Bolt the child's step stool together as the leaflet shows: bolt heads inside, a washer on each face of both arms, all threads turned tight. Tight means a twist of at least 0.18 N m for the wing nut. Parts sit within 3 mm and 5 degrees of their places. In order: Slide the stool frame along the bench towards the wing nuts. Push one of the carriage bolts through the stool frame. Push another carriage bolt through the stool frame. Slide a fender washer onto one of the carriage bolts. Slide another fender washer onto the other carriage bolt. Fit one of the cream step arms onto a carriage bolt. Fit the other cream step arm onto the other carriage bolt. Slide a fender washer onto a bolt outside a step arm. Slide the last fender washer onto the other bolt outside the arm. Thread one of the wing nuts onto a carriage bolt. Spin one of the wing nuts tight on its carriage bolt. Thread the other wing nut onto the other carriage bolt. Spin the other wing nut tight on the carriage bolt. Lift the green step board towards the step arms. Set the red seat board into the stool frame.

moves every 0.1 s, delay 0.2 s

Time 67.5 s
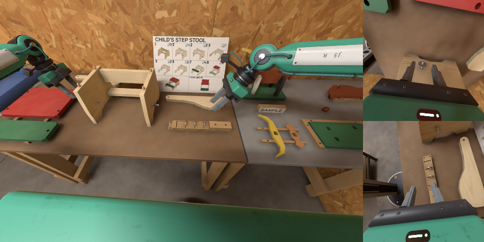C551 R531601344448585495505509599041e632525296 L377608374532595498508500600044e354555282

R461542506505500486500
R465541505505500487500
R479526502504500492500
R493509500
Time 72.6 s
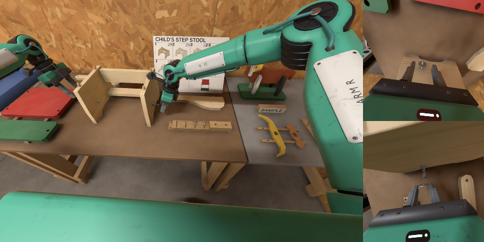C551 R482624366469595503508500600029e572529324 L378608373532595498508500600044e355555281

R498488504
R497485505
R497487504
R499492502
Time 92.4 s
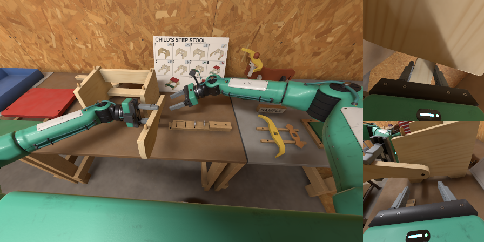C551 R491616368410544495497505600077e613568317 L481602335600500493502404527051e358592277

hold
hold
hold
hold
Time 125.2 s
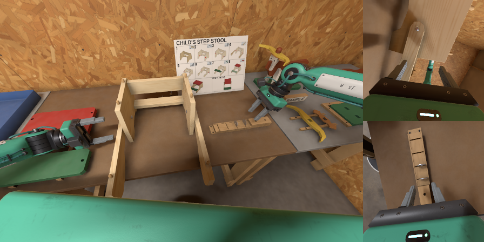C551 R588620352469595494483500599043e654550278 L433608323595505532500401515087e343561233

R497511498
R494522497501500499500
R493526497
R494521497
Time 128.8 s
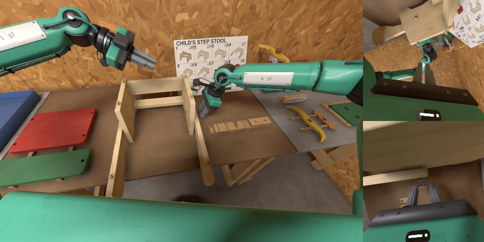C551 R528625359468595497485498599029e621548312 L486563355586551500519467593008e366540297

L527554503485487513500e532482525
L518557500489487512500e528482519
L512560497492488512500e526486517
L506561495494488511500e526489516
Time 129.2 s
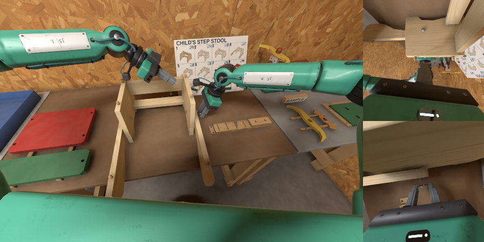C551 R528625359468595497485498599029e621548312 L499585357576565501505492600000e379532308

L503561494496489511500e528488516
L502561494498490511500e536485518
L503556494499492510500e542483519
L502536496500495506500
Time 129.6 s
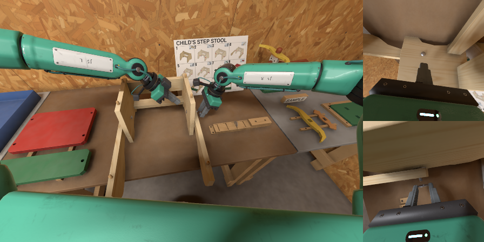C551 R528625359468595497485498599029e621548312 L501610355564576507490499599000e391527314

hold
L499500498
hold
hold
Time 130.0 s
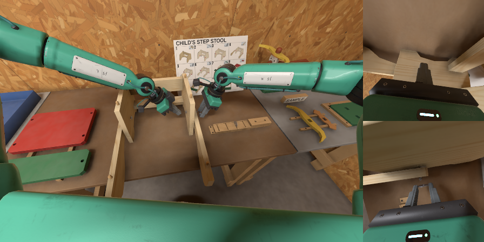C551 R528625359468595497485498599029e621548312 L501620354560580510485499599000e399523317

hold
hold
L500499499
L503499500
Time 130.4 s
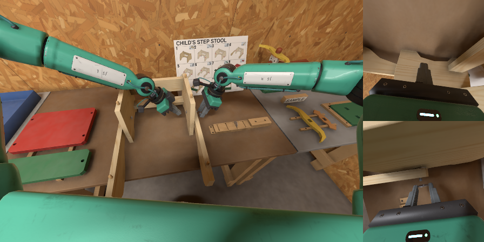C551 R528625359468595497485498599029e621548312 L501620354560580510485499599000e399523317

L509500501499500498500
L512500501
L510500501
L508499500
L506499499
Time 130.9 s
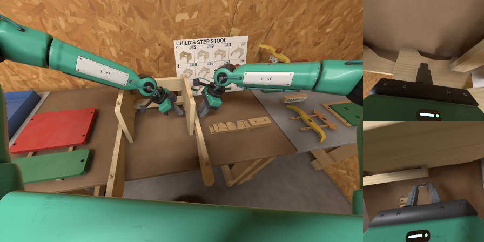C551 R528625359468595497485498599029e621548312 L504620355561579509485500599000e401524319

L504499499
hold
hold
hold
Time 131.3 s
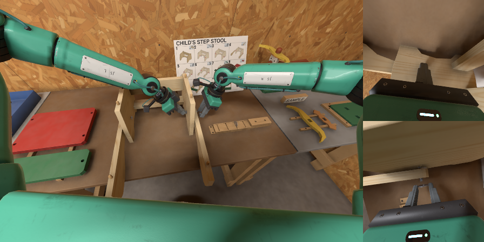C551 R528625359468595497485498599029e621548312 L506620355561579509485500599000e403524320

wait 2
R499492499 L501499499
R497486498
R496483497
R497484497 L501499499
R499489498
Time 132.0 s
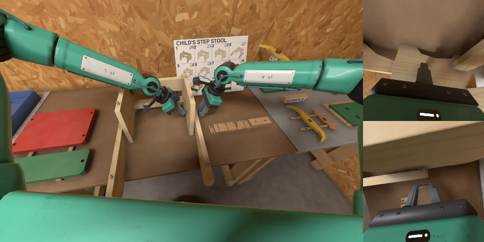C551 R527621358468595497485498599029e621546312 L506620355561579509485500599000e403524320

R500496499
hold
hold
hold
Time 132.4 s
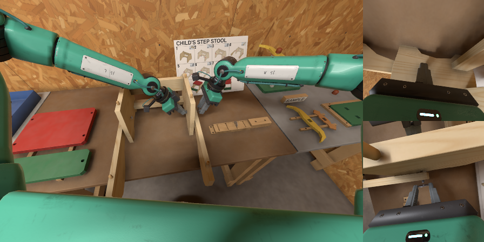C551 R527618358468595497485498599029e621545312 L506620356561579509485500599000e403524320

R499500498
R497501498
R496502499
R497502499
R497501499
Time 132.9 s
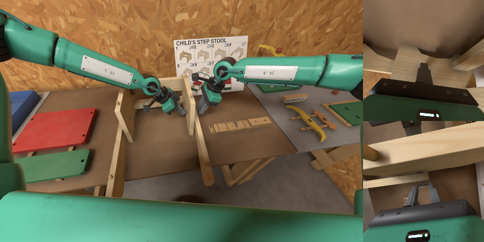C551 R526619358468595497485498599029e620545312 L506620356561579509485500599000e403524320

R496500498
R497501499
R499503499
R500503499
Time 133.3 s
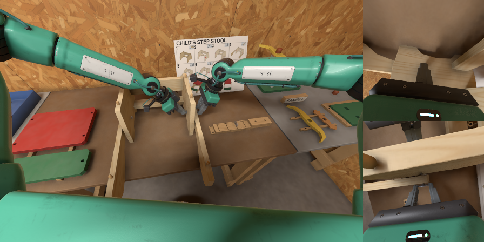C551 R524620358468595497485498599029e619545313 L506620356561579509485500599000e403524320

hold
hold
hold
hold
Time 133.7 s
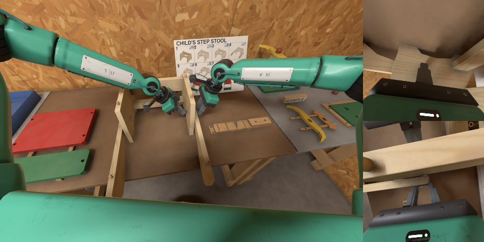C551 R524621358468595497485498599029e619546313 L506620356561579509485500599000e403524320

R500499499
hold
R497499498
R495499498
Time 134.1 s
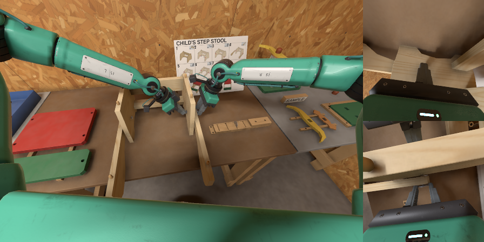C551 R524620358468595497485498599029e619546313 L506620356561579509485500599000e403524320

R496499498
R498499499500500500515
hold
R498499498
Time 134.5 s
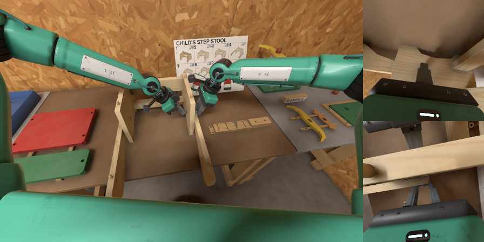C551 R523620358469595497485498599042e618545314 L506620356561579509485500599000e403524320

hold
hold
hold
hold
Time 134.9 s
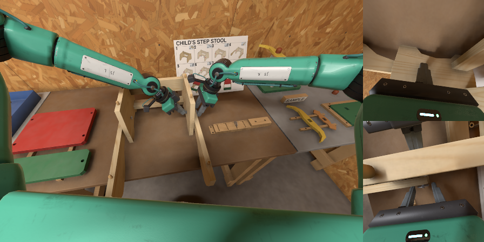C551 R523620358469595497485499599044e618545314 L506620356561579509485500599000e403524320

hold
hold
hold
hold
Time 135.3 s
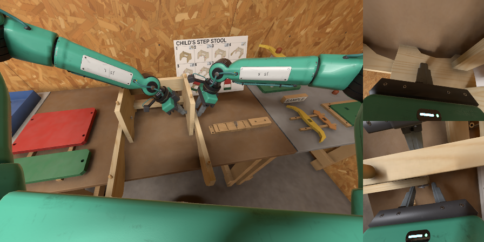C551 R523620358469595497485499599044e618545314 L506620356561579509485500599000e403524320

hold
hold
hold
hold
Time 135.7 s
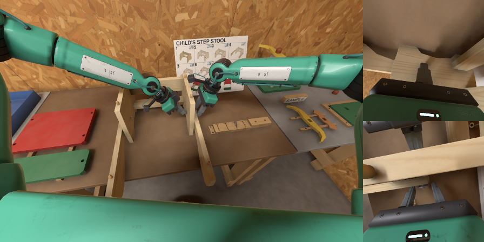C551 R523620358469595497485499599044e618545314 L506620356561579509485500599000e403524320

hold
hold
hold
hold
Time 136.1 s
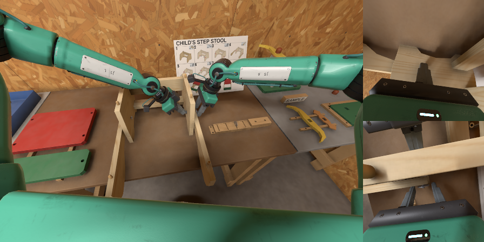C551 R523620358469595497485499599044e618545314 L506620356561579509485500599000e403524320

hold
hold
hold
hold
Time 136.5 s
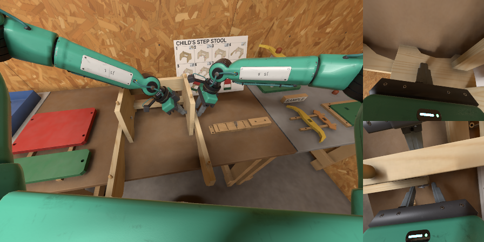C551 R523620358469595497485499599044e618545314 L506620356561579509485500599000e403524320

hold
hold
hold
hold
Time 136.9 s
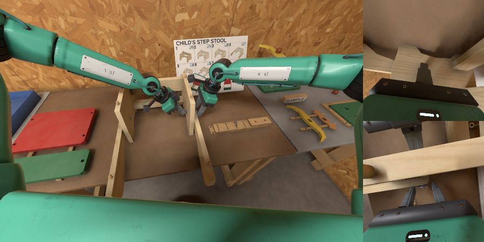C551 R523620358469595497485499599044e618545314 L506620356561579509485500599000e403524320

hold
hold
R504489499 L494486498
R510479500 L489472498
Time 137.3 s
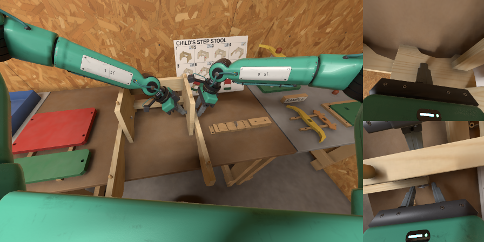C551 R523620358469595497485499599044e618545314 L506620356561579509485500599000e403524320

R519471501 L490457497
R523470501 L496450497
R519479502 L499443499
R508493500 L500444499
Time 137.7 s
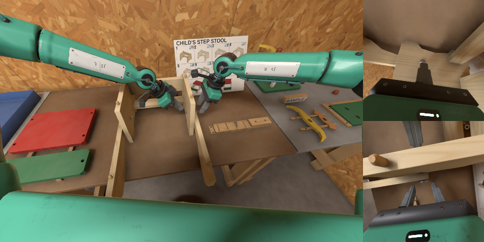C551 R529612358468595497485498599044e624541309 L503607355561578509485500599000e397518313

L500443500
L500447500e493489488
L500465499
hold
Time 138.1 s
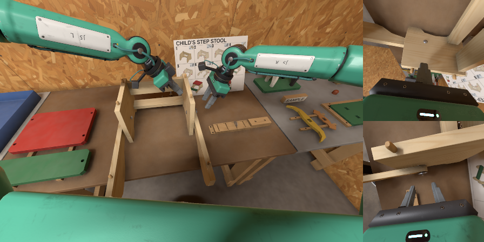C551 R532608359468595497485499599044e625541308 L503584355561579509485500599000e393510306

hold
L500500499
hold
hold
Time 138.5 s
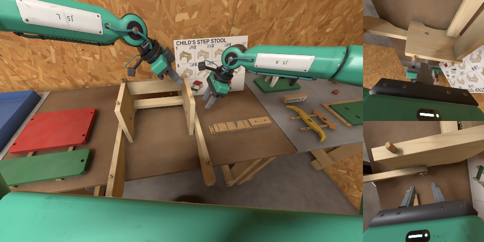C551 R532608359468595497485499599044e624541308 L503578355561579509485500599000e392510306

hold
hold
hold
hold
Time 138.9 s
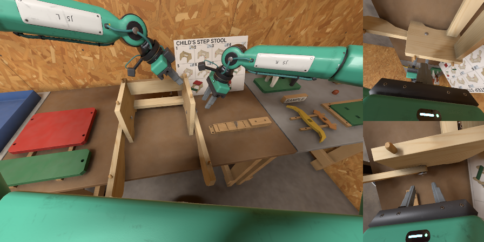C551 R532608359468595497485499599044e624541308 L503578355561579509485500599000e392510306

hold
L500499498
B500496503
B502484512
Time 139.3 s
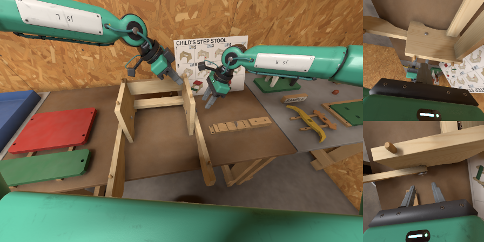C551 R532608359468595497485499599044e624541308 L503578355561579509485500599000e392510305

B504468524
B505454534
B506445540
B507441543
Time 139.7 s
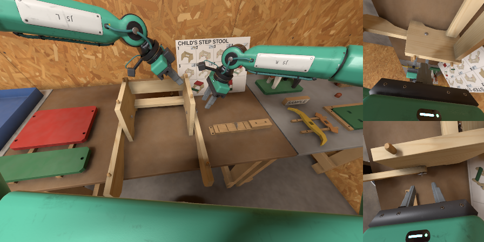C551 R532608359469595497485499599044e628541310 L504578355562578509485500599000e396510304

B508443543
B507450538
B505462529
L497500499 B502477518
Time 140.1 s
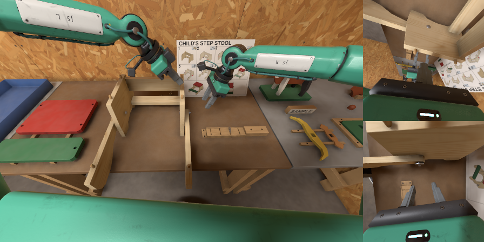C551 R531608359468595497485498599044e625541310 L503578355561579509485500599000e392510305

hold
hold
hold
hold
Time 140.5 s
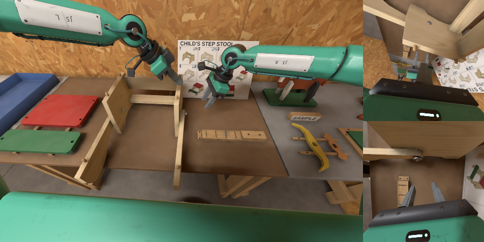C551 R531608359468595497485499599044e623541308 L502578355561579509485500599000e390510305

hold
hold
hold
hold
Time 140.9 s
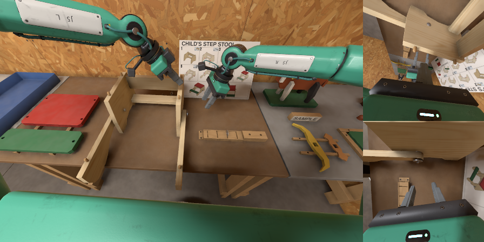C551 R532608359468595497485499599044e624541308 L503578355561579509485500599000e392510305

hold
hold
hold
hold
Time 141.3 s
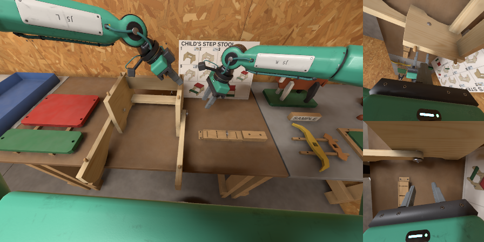C551 R532608359468595497485499599044e625541308 L503578355561579509485500599000e392510305

hold
R516486490504501497500 L522506490492508494510
R533473481507503493500 L544513481485516488518
R543467478508504492500 L556515474486516489500
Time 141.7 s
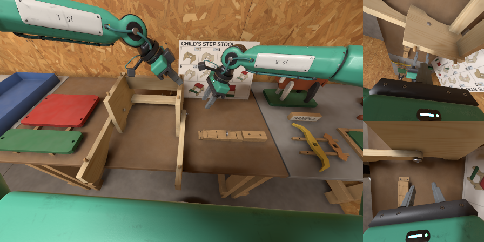C551 R532608358469595497485498599044e626539307 L504578355562578508486501599000e393513308

R543467477506503493500 L557512470491511493509
R543466476505502494500 L555512466496505499500
R541466476504502495500 L551517466501501504510
R541467478503502496500 L546525470507499511500
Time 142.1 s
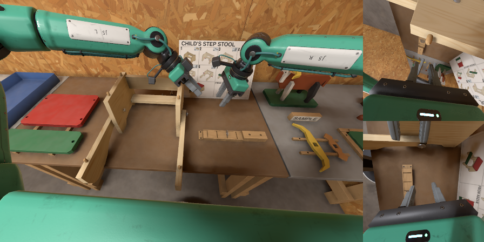C551 R549595349478597508489489599044e639531291 L526584344570569482507519598027e407524321

R541466479e524495462 L541535475510498517505
R542466479 L533546483511499521500
R541466479500500499500 L525554491511500522500
R540466480 L517558499509502521500
